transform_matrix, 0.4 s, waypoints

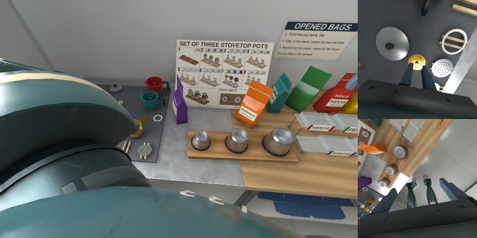R 477 -55 376, 0 0 -100, 0 -100 0, 110. L 131 600 51, 2 1 -100, -76 -65 -1, 23. Base. Head 45 47. Camera 85 56 537, 48 48 -73, 71 -71 0
right matrix: 1.000 0.000 0.000 0.477 0.000 -1.000 0.000 -0.055 0.000 0.000 -1.000 0.376; gripper: 0.110
left matrix: 0.650 -0.760 0.015 0.131 -0.760 -0.650 0.005 0.600 0.006 -0.015 -1.000 0.051; gripper: 0.023
base: 0.000 0.000 0.000
head: 0.786 0.819

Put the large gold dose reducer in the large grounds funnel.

right matrix: 1.000 0.000 0.000 0.478 0.000 -1.000 0.000 -0.054 0.000 0.000 -1.000 0.376
left matrix: 0.650 -0.759 0.016 0.132 -0.760 -0.650 0.006 0.600 0.006 -0.016 -1.000 0.033
